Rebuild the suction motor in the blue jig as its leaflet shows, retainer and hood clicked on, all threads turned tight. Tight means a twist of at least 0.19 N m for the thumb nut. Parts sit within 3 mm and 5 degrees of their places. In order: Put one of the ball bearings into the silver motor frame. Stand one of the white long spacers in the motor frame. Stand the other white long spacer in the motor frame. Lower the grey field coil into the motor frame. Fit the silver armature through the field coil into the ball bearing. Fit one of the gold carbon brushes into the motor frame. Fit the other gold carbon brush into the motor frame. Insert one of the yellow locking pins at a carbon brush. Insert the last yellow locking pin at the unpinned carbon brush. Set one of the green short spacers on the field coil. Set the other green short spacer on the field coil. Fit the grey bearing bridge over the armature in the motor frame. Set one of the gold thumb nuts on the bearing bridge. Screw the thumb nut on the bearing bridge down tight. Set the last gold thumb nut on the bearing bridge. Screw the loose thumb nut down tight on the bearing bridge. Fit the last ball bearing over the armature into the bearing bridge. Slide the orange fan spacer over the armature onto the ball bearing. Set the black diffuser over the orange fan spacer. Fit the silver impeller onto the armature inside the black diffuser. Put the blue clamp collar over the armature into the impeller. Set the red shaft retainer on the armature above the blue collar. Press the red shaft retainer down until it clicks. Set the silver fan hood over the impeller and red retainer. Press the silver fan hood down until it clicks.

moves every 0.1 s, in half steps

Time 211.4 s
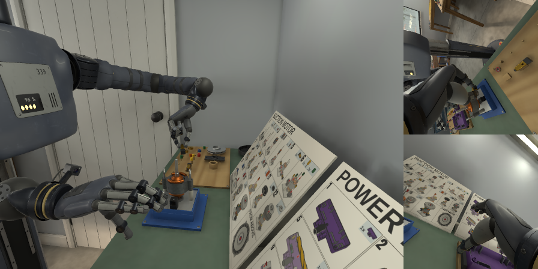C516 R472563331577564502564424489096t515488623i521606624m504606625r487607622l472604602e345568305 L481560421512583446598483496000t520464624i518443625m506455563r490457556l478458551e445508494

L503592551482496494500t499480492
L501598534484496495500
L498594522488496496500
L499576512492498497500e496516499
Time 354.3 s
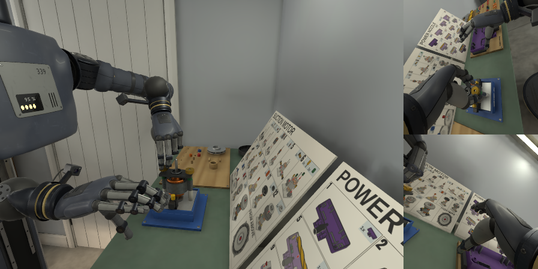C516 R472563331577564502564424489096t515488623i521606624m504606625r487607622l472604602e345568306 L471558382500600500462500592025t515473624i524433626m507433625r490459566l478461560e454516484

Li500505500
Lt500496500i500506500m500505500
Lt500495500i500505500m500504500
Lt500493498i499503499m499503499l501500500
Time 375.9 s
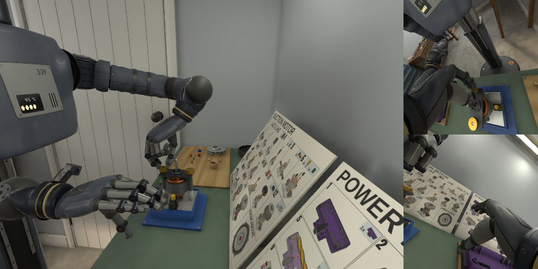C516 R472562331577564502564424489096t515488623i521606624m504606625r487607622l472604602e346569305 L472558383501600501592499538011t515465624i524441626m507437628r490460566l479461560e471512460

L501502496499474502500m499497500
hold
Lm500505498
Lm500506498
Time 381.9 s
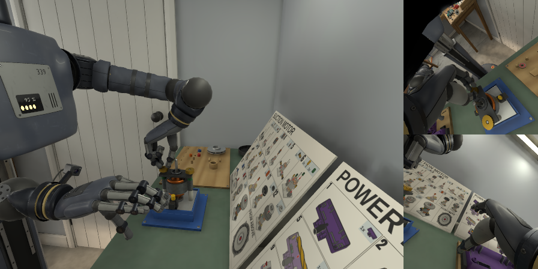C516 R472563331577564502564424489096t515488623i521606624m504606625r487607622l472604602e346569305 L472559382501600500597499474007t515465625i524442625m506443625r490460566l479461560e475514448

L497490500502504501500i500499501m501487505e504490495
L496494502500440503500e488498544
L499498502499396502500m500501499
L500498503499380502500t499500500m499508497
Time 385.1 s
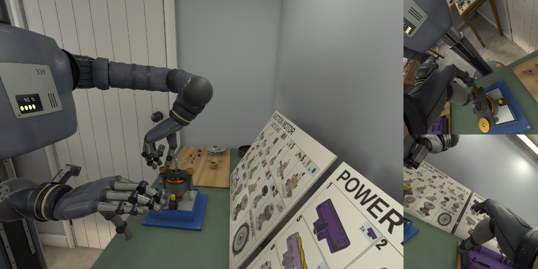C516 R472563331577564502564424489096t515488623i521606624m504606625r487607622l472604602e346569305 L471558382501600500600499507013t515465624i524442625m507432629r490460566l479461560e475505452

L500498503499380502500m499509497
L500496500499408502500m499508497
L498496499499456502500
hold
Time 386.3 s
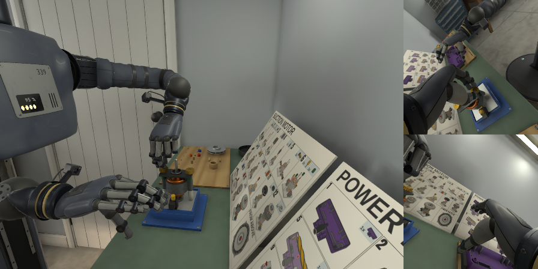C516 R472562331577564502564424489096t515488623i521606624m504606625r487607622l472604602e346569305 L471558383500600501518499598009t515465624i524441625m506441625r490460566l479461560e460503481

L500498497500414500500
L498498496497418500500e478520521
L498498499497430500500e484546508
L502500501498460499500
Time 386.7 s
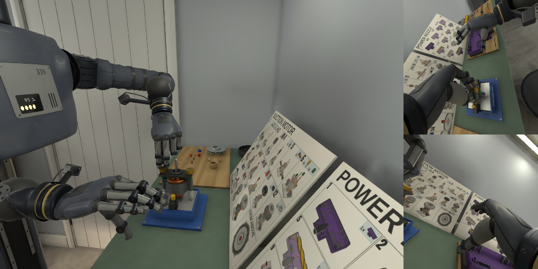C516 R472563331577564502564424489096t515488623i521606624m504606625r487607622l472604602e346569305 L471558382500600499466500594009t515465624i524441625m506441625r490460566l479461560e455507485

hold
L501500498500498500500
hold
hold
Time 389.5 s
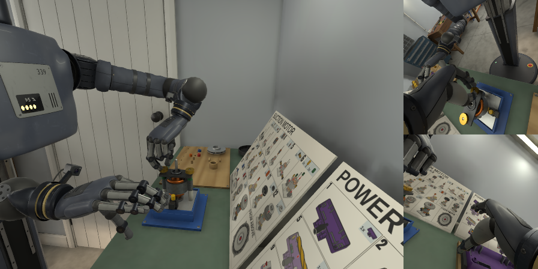C516 R472563331577564502564424489096t515488623i521606624m504606625r487607622l472604602e346569305 L471559382500600502568499573011t514466624i524441625m506438626r490460566l479461560e467513468

L500498500498386499500
L500498500498396499500m500504499
L500500500498404499500m500504499e464480548
L498500499498408499500m500501500e471496533
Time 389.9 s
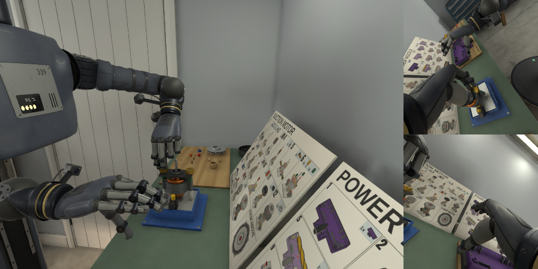C516 R472562331577564502564424489096t515488623i521606624m504606625r487607622l472604602e346569305 L471559382500600501500499600009t514466624i524441625m506442625r490460566l479461560e457510482

L497498498500412500500e477538513
L497504498500408500500m500499500e480584490
L501512498498400499500e482616465
L503512500498430499500e485590468
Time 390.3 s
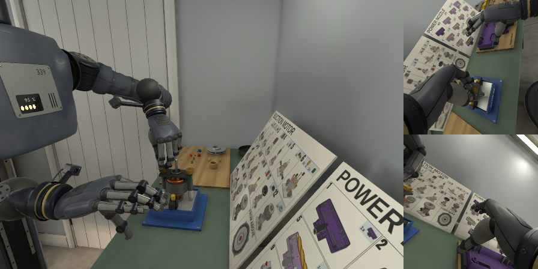C516 R472562331577564502564424489096t515488623i521606624m504606625r487607622l472604602e346569305 L471559381500600500438500578009t514466624i524441625m506442624r490460566l479461560e453525481

L503512502502508501500e487524500
L502512504503574502500m500498502
L501510506502598501500
L502510504500600503500m501496503
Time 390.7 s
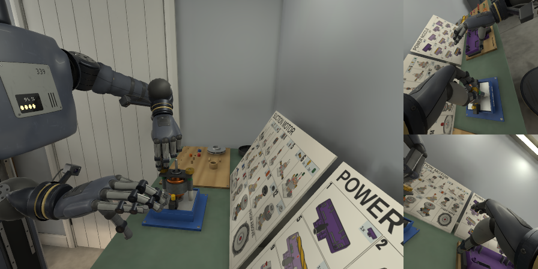C516 R472562331577564502564424489096t515488623i521606624m504606625r487607622l472604602e346568305 L471560382501600501481499598007t516465624i524441625m506444623r490460566l479461560e452525482

L503510502500602503500
L503510500500608503500i499500500m501494504
L503510500500614503500m501493504
L503510500500620503500t499501501m501492505
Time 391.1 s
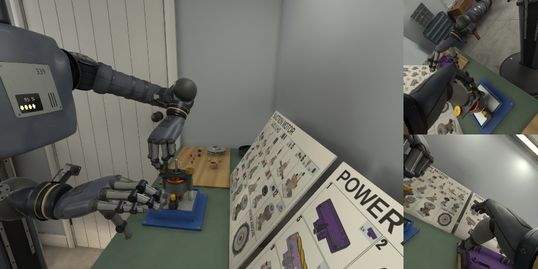C516 R471562331577564502564424489096t515488623i521606624m504606625r487607622l472604602e346568305 L471560382501600501556499583007t516465624i523441625m506445623r490460566l479461560e459523474

L501510498500624503500m501491505e558498411
L501510498500624503500t498501501m500490505e556488404
L501510498500624503500m500489505e553470404
L501510496500626503500m500488505e553434407
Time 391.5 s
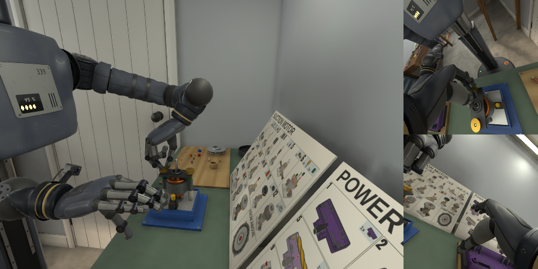C516 R472562331577564502564424489096t515488623i521606624m504606625r487607622l472604602e346569305 L471560382501600500600499508006t516465625i523441625m506445623r490460566l479461560e471520456

L501506496500608503500m501487506e541436423
L500500497502560504500
L498494499500502503500m501486506
L496498502499440502500e488500544
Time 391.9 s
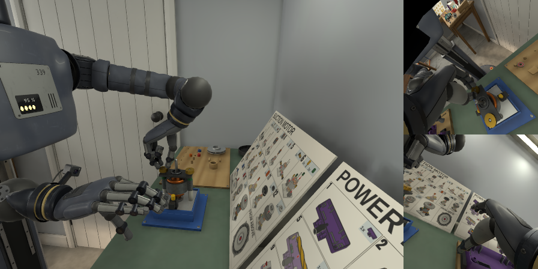C516 R472563330577564502564424489096t515488623i521606624m504606625r487607622l472604602e346569305 L472559381501600500598499481012t514466625i523441625m507436628r490460566l479461560e476512447

L498500503500398500500t501500499
L500498503500380500500m500505498
L499498502499376502500m499509496e453502601
L500498500499376502500m499509496
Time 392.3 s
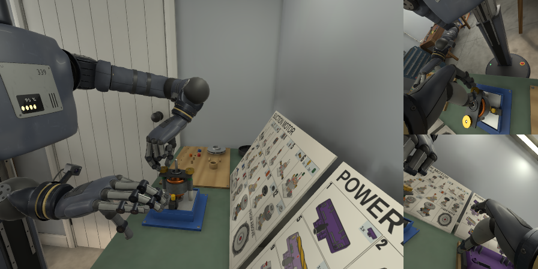C516 R472562331577564502564424489096t515488623i521606624m504606625r487607622l472604602e346569305 L471559382500600502578499562011t515465624i523441625m506438627r490460566l479461560e469513465

L500498500498380499500
L500498500498390499500m500503499
L500498500497398500500e456482562
L500500500497404500500m500504498
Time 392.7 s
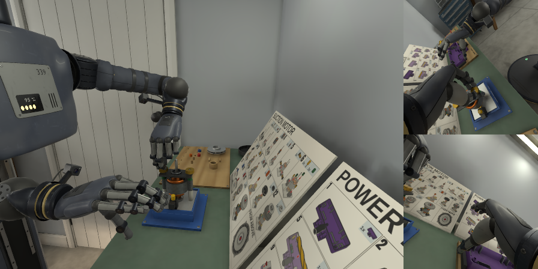C516 R472563331577564502564424489096t515488623i521606624m504606625r487607622l472604602e346569305 L471559382500600501511499599009t515465624i523441625m506441625r490460566l479461560e459511481

L498500499498410499500m500501499e472510529
L497500498500412500500e478550508
L500506497500406500500m500499501e482592484
L504512498501400498500e487618459
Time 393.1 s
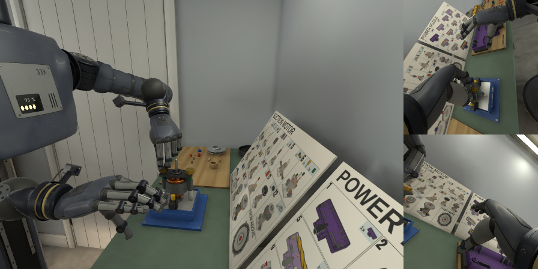C516 R472563331577564502564424489096t515488623i521606624m504606625r487607622l472604602e346569305 L471559382500600500447499585009t515465624i523441625m506442624r490460566l479461560e454520483

L503512500500452500500e487574474
L503512502502532501500
L502512504502586501500
L501510506502600501500m501496502
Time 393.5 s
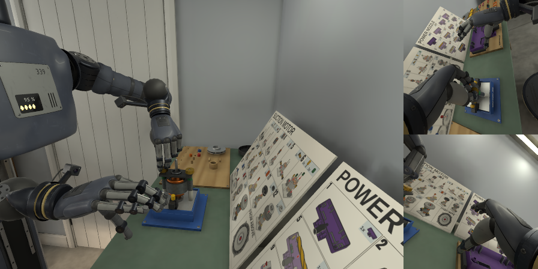C516 R471562331577564502564424489096t515488623i521606624m504606625r487607622l472604602e346568305 L471560382500600501469500595006t517464624i523441625m506444623r490460566l479461560e452525482

L502510504500600503500t498501501m501495503
L504510501500604503500t497502501m501494503
L503510500500608503500m501493504
L504510498500616503500t496502501i501501500m501492504
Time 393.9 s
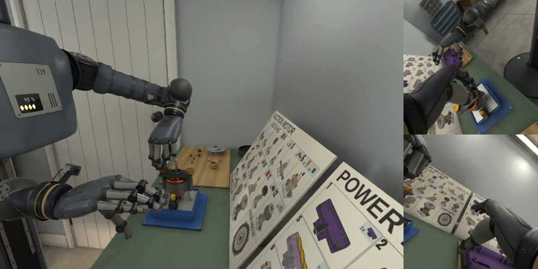C516 R471562331577564502564424489096t515488623i521606624m504606625r487607622l472604602e346569305 L471560382501600501543499590005t517463624i523441625m506445623r490460566l479461560e457523477

L504510498500622503500t496503501m501491505
L502510497499624504500m501490505e558494408
L502510497499624504500t495505501m501490505e554486403
L502510494500626503500t494505501m501489505e554460403
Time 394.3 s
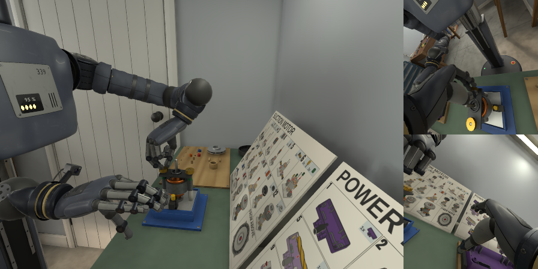C516 R472562331577564502564424489096t515488623i521606624m504606625r487607622l472604602e346569305 L471560382501600500597499524004t517463624i524441625m506445623r490460566l479461560e469521459

L499510494500626503500i499500500m501488506e552432406
L501504496500594503500t494506501m501487506e534442435
L500498497500546503500m501486506
L499496502500482503500t498503500m500486505
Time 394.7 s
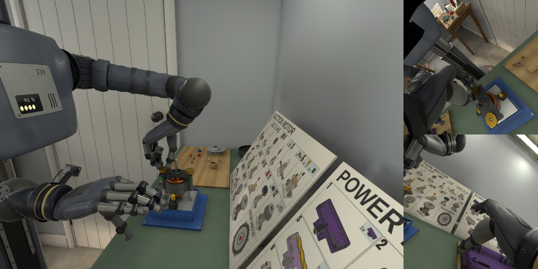C516 R472563331577564502564424489096t515488623i521606624m504606625r487607622l472604602e346569305 L472559381500600500596500473012t511468625i524441626m507440626r490460566l479461560e476511446

L498498503502424501500t502498499
L498500503500390500500t503497499m500493502e470508586
L500498503498378499500t503497500m500507498
L500498500497376500500m500510496e451496604
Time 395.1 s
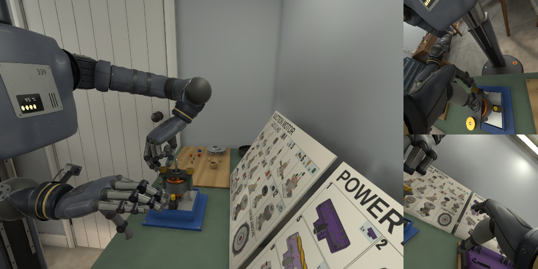C516 R472562331577564502564424489096t515488623i521606624m504606625r487607622l472604602e346569305 L471559382501600501587499550012t514466624i523441626m507435628r490460566l479461560e471513461

L500498500499378502500
L500498500500384500500
L500498500498392499500
L500498500498400499500m500503499
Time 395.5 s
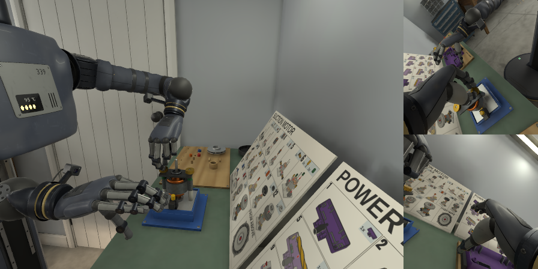C516 R472562331577564502564424489096t515488623i521606624m504606625r487607622l472604602e346569305 L471559382500600501523499597010t514465625i523441626m507439626r490460566l479461560e460511479

L500500500498406499500m499504499
L498500499498412499500e475516521
L500498497497426500500m499500500e482540506
L501498498497456500500m500499500
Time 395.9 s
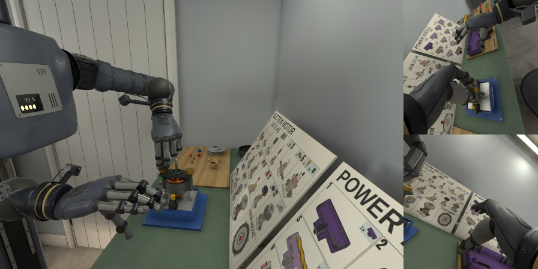C516 R472563331577564502564424489096t515488623i521606624m504606625r487607622l472604602e346569305 L471559382499600500466500594008t514465625i523441626m506442625r490460566l479461560e455514484

L503500500
hold
hold
L500508500503458500500e495554483
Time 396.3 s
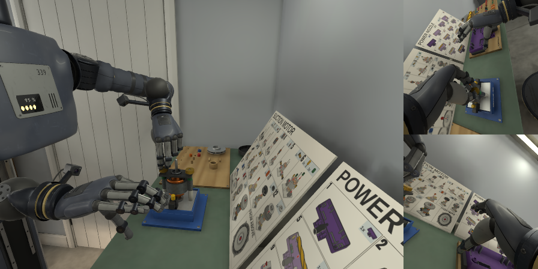C516 R472563331577564502564424489096t515488623i521606624m504606625r487607622l472604602e346569305 L471559382500600500461500592009t515465625i523441626m506441625r490460566l479461560e454515484

L500514500501418498500e489604459
L500512500501454498500e489574476
L502512504502534501500e486508512
L501512506503586502500t502500500
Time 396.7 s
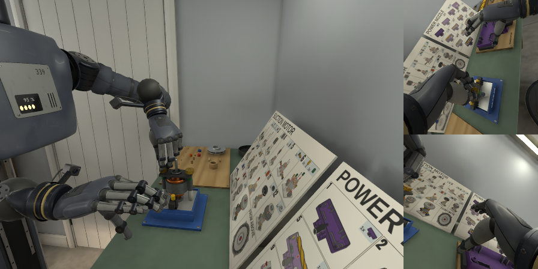C516 R471563331577564502564424489096t515488623i521606624m504606625r487607622l472604602e346569305 L471560382500600501453499588007t516464625i523441626m506443624r490460566l479461560e452527481

L502510504502598501500m501498502
L503510502500600503500t499502500
L503510502500604503500t497503500m501496503
L503510502499608502500m501495503
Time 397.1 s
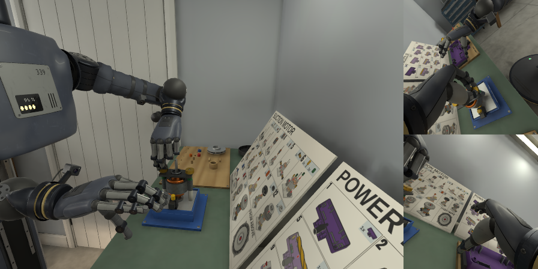C516 R471562331577564502564424489096t515488623i521606624m504606625r487607622l472604602e346569305 L471560382501600501524499597005t517463624i523440626m506445623r490460566l479461560e455522480

L503510500499614502500t496504500m501493503
L503510500500622503500i500501499m501492504
L501510498502626501500t496504501m501491504e560492405
L500508500502626501500i500502499m501490505e557482399
